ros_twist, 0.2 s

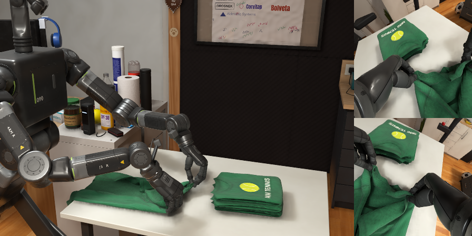R 599 -98 838, -13 29 -95, 99 0 -14, 1, tips 14 36 125, 21 51 126, 2 52 127, -13 47 122, -27 49 109. L 623 61 840, -13 -28 -95, -99 1 13, 0, tips 16 -48 121, 16 -59 126, 3 -52 124, -13 -49 122, -27 -51 110. Base. Camera 982 -1191 1531, -30 90 -32, 95 32 0

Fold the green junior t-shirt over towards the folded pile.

right_twist: {linear: {x: 0.003, y: -0.001, z: -0.002}, angular: {x: 0.00, y: 0.00, z: 0.00}}
right_gripper: {position: 0.000}
right_thumb: {thumb_x: 0.000, thumb_y: 0.000, thumb_z: 0.000}
right_index: {index_x: 0.000, index_y: 0.000, index_z: 0.000}
right_middle: {middle_x: 0.000, middle_y: 0.000, middle_z: 0.000}
right_ring: {ring_x: 0.000, ring_y: 0.000, ring_z: 0.000}
right_little: {little_x: 0.000, little_y: 0.000, little_z: 0.000}
left_twist: {linear: {x: 0.004, y: -0.001, z: -0.004}, angular: {x: 0.00, y: 0.00, z: 0.00}}
left_gripper: {position: 0.000}
left_thumb: {thumb_x: 0.000, thumb_y: 0.000, thumb_z: 0.000}
left_index: {index_x: 0.000, index_y: 0.000, index_z: 0.000}
left_middle: {middle_x: 0.000, middle_y: 0.000, middle_z: 0.000}
left_ring: {ring_x: 0.000, ring_y: 0.000, ring_z: 0.000}
left_little: {little_x: 0.000, little_y: 0.000, little_z: 0.000}
cmd_vel: {linear: {x: 0.000, y: 0.000}, angular: {z: 0.00}}
